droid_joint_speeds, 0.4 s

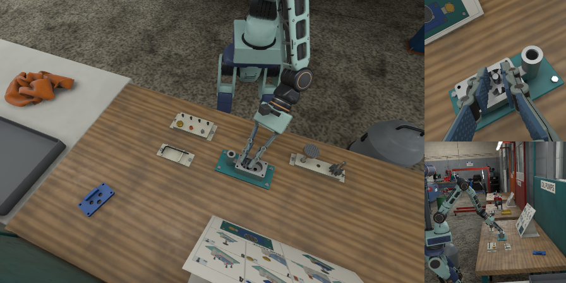R joints 17 35 28 123 68 -44 138, 590 -64 74, 59 -41 -70, -57 -82 0, 20. Torso joints 368. Base. Camera 897 -174 681, -52 -1 -85, -4 100 1

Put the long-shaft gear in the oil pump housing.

[-0.01, -0.19, 0.04, 0.04, 0.23, 0.05, -0.16, 0.85, 0.000, 0.000, 0.000, 0.000]
